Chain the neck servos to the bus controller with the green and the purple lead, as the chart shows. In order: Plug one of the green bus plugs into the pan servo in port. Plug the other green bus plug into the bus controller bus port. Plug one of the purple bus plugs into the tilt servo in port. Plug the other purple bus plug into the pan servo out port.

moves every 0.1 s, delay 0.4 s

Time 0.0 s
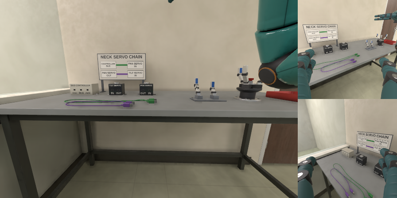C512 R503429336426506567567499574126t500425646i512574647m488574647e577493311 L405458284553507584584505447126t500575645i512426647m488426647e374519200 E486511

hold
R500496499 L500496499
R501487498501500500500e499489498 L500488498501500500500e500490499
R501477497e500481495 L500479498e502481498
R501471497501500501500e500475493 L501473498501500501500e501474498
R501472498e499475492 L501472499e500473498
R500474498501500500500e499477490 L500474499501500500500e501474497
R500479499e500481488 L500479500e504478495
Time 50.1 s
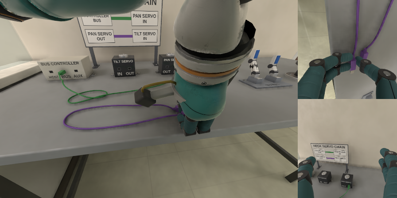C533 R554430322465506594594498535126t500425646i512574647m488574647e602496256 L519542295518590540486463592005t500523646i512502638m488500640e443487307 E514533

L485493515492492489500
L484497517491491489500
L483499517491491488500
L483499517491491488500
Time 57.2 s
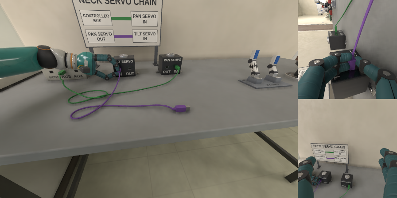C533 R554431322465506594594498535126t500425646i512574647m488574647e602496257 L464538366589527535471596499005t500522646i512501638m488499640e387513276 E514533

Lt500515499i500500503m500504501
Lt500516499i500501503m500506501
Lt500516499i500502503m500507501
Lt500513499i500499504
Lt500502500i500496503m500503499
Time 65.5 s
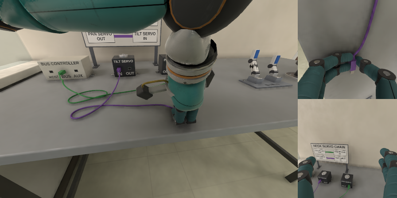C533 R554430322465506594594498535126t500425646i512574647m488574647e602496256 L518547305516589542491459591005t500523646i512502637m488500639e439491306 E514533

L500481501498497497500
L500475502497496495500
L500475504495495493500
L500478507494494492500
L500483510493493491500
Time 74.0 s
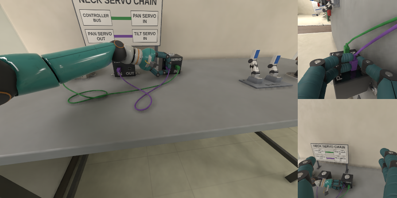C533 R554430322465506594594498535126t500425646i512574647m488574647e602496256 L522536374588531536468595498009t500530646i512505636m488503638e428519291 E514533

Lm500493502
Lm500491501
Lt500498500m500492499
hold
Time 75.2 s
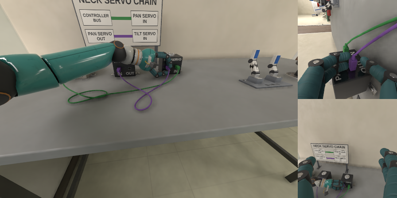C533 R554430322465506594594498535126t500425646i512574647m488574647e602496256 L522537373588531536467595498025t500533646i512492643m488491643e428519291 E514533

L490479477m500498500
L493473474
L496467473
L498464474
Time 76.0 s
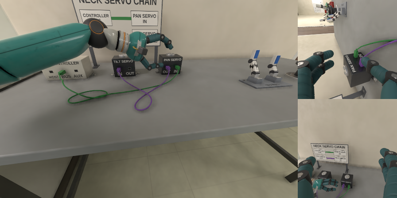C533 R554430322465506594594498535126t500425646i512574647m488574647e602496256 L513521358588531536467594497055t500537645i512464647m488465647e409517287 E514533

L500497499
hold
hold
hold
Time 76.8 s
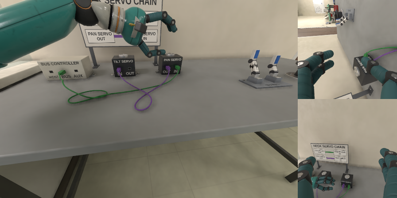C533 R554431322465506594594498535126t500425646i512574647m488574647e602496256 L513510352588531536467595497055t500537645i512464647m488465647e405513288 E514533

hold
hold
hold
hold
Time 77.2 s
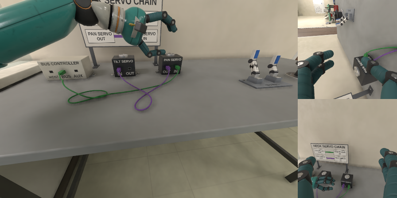C533 R554431322465506594594498535126t500425646i512574647m488574647e602496256 L513510352588531536467595497055t500537645i512464647m488465647e405513288 E514533

done
